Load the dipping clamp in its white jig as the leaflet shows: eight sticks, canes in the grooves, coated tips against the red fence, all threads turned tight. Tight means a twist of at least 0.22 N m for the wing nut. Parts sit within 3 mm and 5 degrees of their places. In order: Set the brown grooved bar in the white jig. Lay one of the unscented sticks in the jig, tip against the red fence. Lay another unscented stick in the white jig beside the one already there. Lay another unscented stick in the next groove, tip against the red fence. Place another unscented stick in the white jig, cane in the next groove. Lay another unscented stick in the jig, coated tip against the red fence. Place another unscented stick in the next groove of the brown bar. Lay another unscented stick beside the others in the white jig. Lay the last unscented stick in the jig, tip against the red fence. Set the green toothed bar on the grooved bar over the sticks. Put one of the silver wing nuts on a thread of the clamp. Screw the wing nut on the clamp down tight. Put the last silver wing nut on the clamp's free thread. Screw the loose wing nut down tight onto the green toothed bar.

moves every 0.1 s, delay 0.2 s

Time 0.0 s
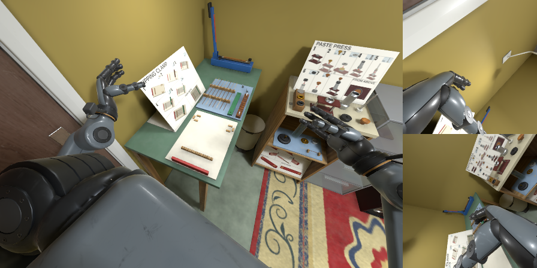C552 R577570319422483560549543576096t517487622i529606624m506607625r482607621e590610194 L440561358565489576575525439096t517513622i529394624m506393625r482393621e410591224 E534552

hold
R500497500 L500497500e500497500
R500490500e500490500 L500490500e500490500
R500484500e500484500 L500484500e500483500
R500483500e499482500 L500482500e499481500
R500487500e499486500 L500486500e499485500
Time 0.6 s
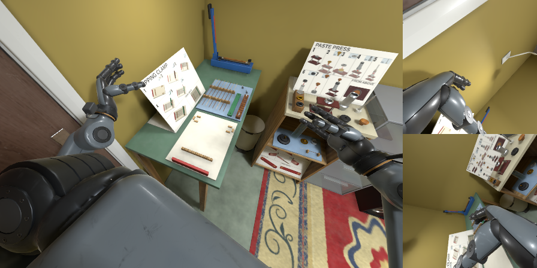C552 R577569319422483560549543576096t517487622i529606624m506607625r482607621e591611194 L440561358565489576575525439096t517513622i529394624m506393625r482393621e410592224 E534552

R500494500 L500494500e500493500
hold
hold
hold
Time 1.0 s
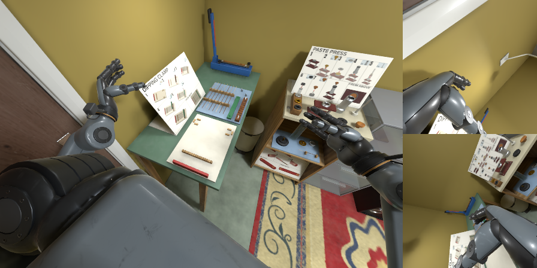C552 R577570319422483560549543576096t517487622i529606624m506607625r482607621e590610194 L440561358565489576575525439096t517513622i529394624m506393625r482393621e410590224 E534552

hold
B500500497
B500500488
B500500476
R501500499 L501500500 B500500463
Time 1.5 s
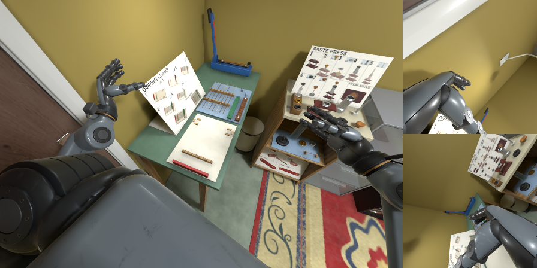C552 R577570319422483560549543576096t517487622i529606624m506607625r482607621e590610194 L440561358565489576575525439096t517513622i529394624m506393625r482393621e410591224 E534552

L502500500 B500500453
B500500444
R501500499 L501499500 B500500437
B500500430
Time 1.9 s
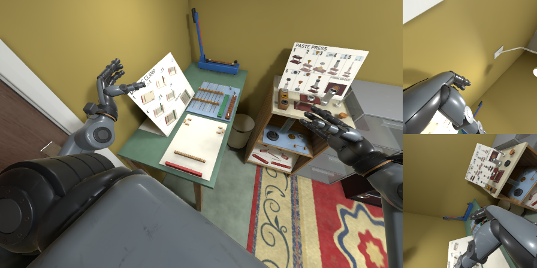C552 R577570319422483560549543576096t517487622i529606624m506607625r482607621e590610194 L440561358565489576575525439096t517513622i529394623m506393625r482393621e410591224 E534552

B500500425
B500500422
L501500500 B500500420
B500500421
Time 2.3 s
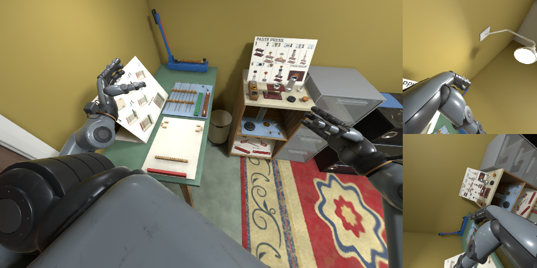C552 R577570319422483560549543576096t517487622i529606624m506607625r482607621e590610194 L440561358565489575575525439096t517513622i529394623m506393625r482393621e411592225 E534552

B500500423
B500500428
B500500433
L499500499 B500500442
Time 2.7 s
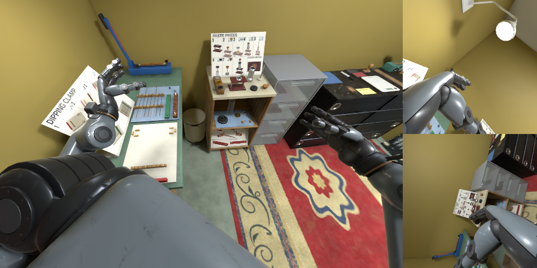C552 R577570319422483560549543576096t517487622i529606624m506607625r482607621e590610194 L441561358565489576575525439096t517513622i529394623m506393625r482393621e411592225 E534552

B500500451
L499500500 B500500461
B500500472
R499499501 L499500500 B500500484
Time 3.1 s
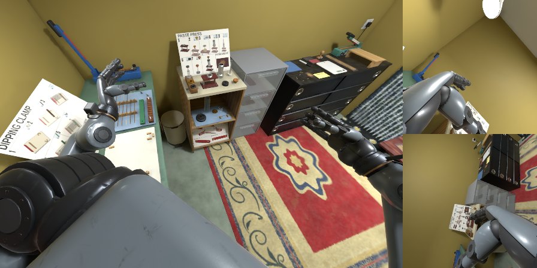C552 R577570319422483560549543576096t517487622i529606624m506607625r482607621e590610194 L441561358565489576575525439096t517513622i529394623m506393625r482393621e411592225 E534552

L498500499
R499500501 B505500500
L499500500 B513500501
B522500500
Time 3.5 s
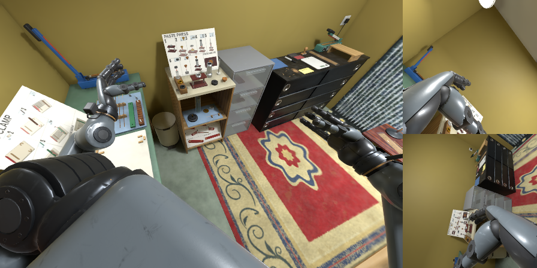C552 R577569319422483560549543576096t517487622i529606624m506607625r482607621e590610194 L440561358565489576575525439096t517513622i529394623m506393625r482393621e410591224 E534552

B530500500
B537500500
B544500500
B550500500
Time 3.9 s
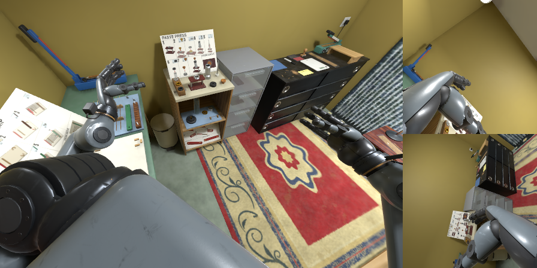C552 R577569319422483560549542576096t517487622i529606624m506607625r482607621e591610195 L440561358565489576575525439096t517513622i529394623m506393625r482393621e410591225 E535552

B555500500
B561500500
B565500500
B568500500
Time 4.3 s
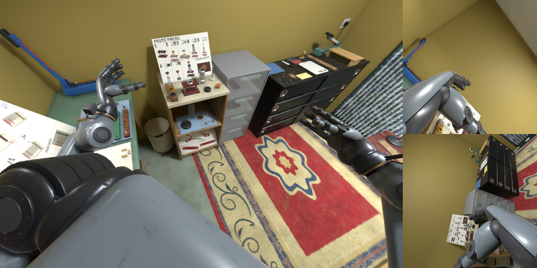C552 R577569319422483560549543576096t517487622i529606624m506607625r482607621e591610195 L440561358565489576575525439096t517513622i529394623m506393625r482393621e410591225 E535552

B570500499
B572500499
L510499504 B572500499
R499500497 L503498501 B570500501
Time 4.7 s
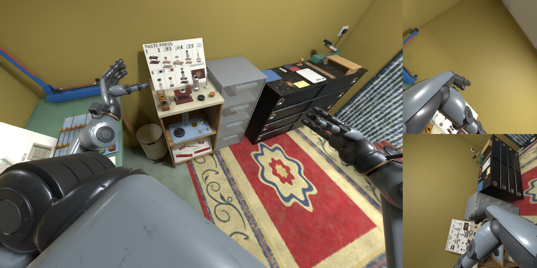C552 R581569321422483560549542576096t517487622i529606623m506607625r482607621e596611197 L444562359565489575575525439096t517513622i529394623m506393625r482393621e419596227 E535552

L501496496501500500500 B569500503
B566500496
B561500497
B558500500
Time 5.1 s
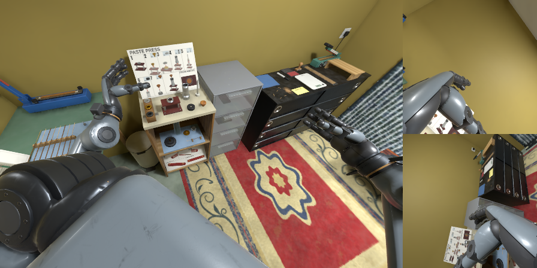C551 R582569321422483560549542576096t517487622i529606623m506607625r482607621e597612198 L445562359565488575575525439096t517513622i529394623m506393625r482393621e422598229 E535552

L494506517 B553500500
B545500501
B538500501
B531500501
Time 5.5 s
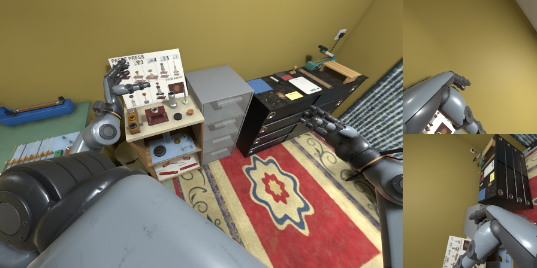C552 R580571323422484560549543576096t517487622i529606623m506607625r482607621e594611200 L443563362565489575575525438096t517513622i529394623m506393625r482393621e417599231 E534552

B525500505
B518500500
B509500495
B503500497
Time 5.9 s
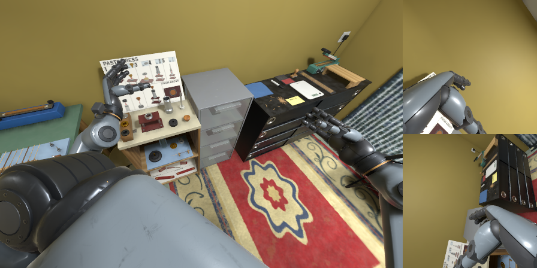C552 R582571320422484560549543576096t517487622i529606623m506607625r482607621e596612193 L445563359565489575575524438096t517513622i529394623m506393625r482393621e421598224 E534552

B501500503
L503502505 B502500509
B503500515
L502501502 B504500520
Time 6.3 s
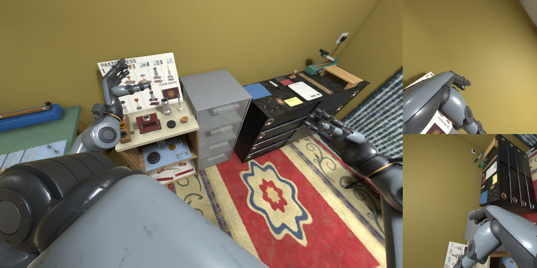C552 R582571319422483560549543576096t517487622i529606623m506607625r482607621e595612195 L445562358565489575575525439096t517513622i529394623m506393625r482393621e420598226 E534552

B505500525
B507500529
R501502502 L502501502 B508500532
L503501503 B510500536
